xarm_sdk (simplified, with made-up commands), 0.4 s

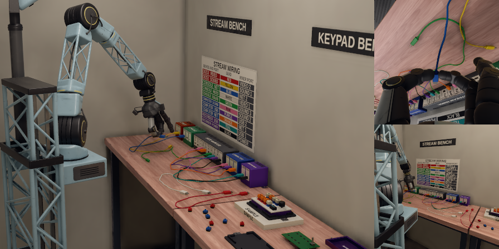R 617 174 117, 20 -17 -97, 81 58 6, 7, tips 0 -17 158, 30 95 176, 0 14 160, -30 95 176. Base. Camera -899 -2158 818, 57 79 -23, 81 -58 1
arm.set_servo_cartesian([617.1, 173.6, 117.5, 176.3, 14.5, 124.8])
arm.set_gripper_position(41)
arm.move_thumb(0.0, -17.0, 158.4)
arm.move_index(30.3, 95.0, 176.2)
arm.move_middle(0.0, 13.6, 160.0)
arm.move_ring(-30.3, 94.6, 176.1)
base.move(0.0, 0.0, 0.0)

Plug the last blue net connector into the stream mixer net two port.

arm.set_servo_cartesian([663.8, 111.0, 97.1, 176.5, 14.3, 143.6])
arm.set_gripper_position(0)
arm.move_thumb(0.0, 0.7, 147.0)
arm.move_index(30.3, 95.1, 176.1)
arm.move_middle(0.0, -13.5, 141.6)
arm.move_ring(-30.3, 95.3, 176.3)
